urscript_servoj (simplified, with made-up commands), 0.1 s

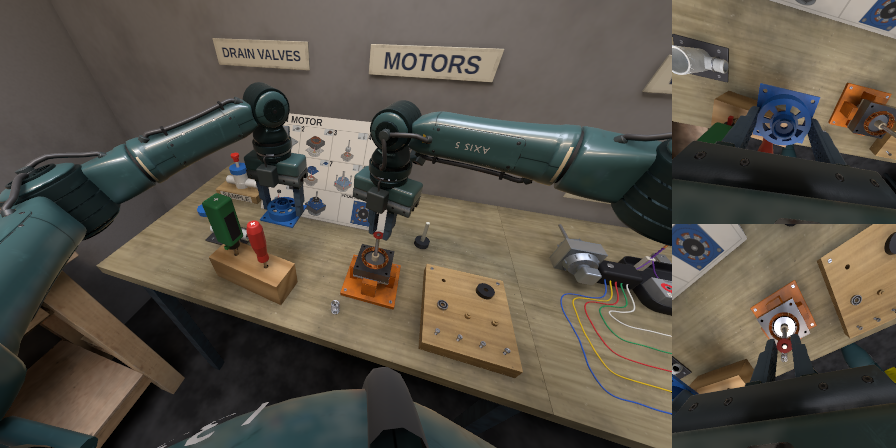R joints 96 12 -95 79 -83 88 -89, 495 -11 165, 0 0 -100, -42 -91 0, 21. L joints 82 37 -71 84 82 -103 38, 527 203 174, 0 0 -100, -14 -99 0, 67. Torso joints 373. Base. Head 10 41. Camera 112 14 509, 74 13 -66, 17 -99 0
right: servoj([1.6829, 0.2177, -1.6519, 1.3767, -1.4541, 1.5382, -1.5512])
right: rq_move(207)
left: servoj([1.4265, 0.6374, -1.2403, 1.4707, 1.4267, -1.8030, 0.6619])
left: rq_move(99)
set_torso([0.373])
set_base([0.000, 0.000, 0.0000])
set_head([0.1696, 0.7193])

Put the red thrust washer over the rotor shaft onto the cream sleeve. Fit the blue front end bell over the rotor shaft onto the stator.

right: servoj([1.6762, 0.2180, -1.6560, 1.3780, -1.4602, 1.5313, -1.5502])
right: rq_move(227)
left: rq_move(121)
set_base([0.000, 0.000, 0.0004])
